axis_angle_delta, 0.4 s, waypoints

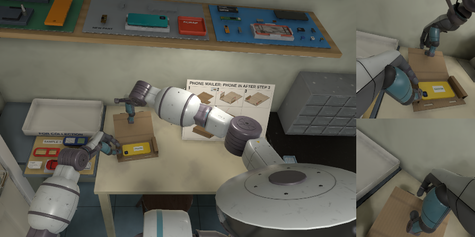R 811 337 58, -16 7 -98, 97 22 -14, 28, tips 24 24 133, 25 89 135, 9 54 93. L 632 376 46, 19 -68 -71, -96 -28 1, 5, tips 24 -39 153, 25 -75 154, 9 -54 91. Base. Camera -101 236 1122, 65 -10 -75, -2 -99 11

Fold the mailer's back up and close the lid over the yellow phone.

right position: 0.4 -0.9 -1.0; rotation: -0.97 -0.23 -0.03 1.6; gripper: 3.2; thumb: -0.1 -0.2 0.3; index: -0.1 0.5 0.4; middle: 0.0 0.0 0.0
left position: -0.1 -0.1 -0.8; rotation: 0.18 0.30 -0.94 2.1; gripper: 0.7; thumb: -0.3 0.1 0.0; index: -0.1 -0.2 0.0; middle: 0.0 0.0 0.0
